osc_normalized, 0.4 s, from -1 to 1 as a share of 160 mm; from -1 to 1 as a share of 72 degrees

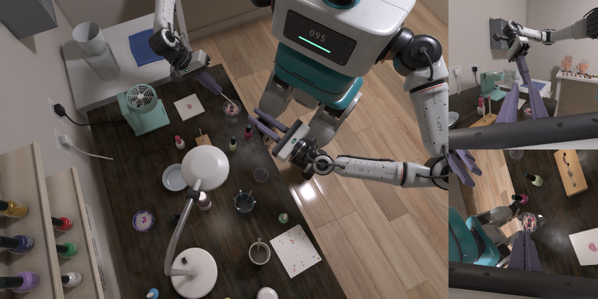R 320 -230 173, -29 50 -82, 41 -71 -57, 1. L 347 -54 210, -6 -100 1, -98 7 19, 20. Base. Camera 755 174 994, -30 -27 -91, -61 79 -4

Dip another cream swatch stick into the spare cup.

[-0.002, 0.006, -0.125, 0.000, 0.000, 0.000, 1.00, 0.165, -0.199, 0.056, 0.137, 0.520, -0.009, 0.69, 0.000, 0.000, 0.000]
